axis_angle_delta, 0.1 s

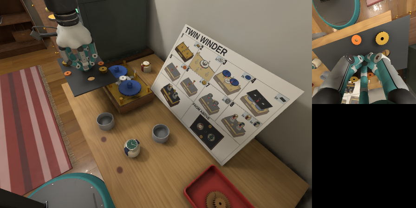R 393 288 157, 0 0 -100, 90 43 0, 11, tips 0 -12 147, 13 -4 146, 9 12 147, -8 11 147, -11 -4 146. Camera 396 -240 505, 33 57 -76, 89 -45 5

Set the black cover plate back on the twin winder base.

position: 4.3 -0.4 -0.2; rotation: -0.69 -0.07 -0.72 0.2; gripper: 0.0; thumb: 0.0 1.1 -0.6; index: -1.4 0.6 -0.9; middle: -0.9 -1.4 -0.9; ring: 0.9 -1.3 -0.9; little: 1.4 0.4 -0.9
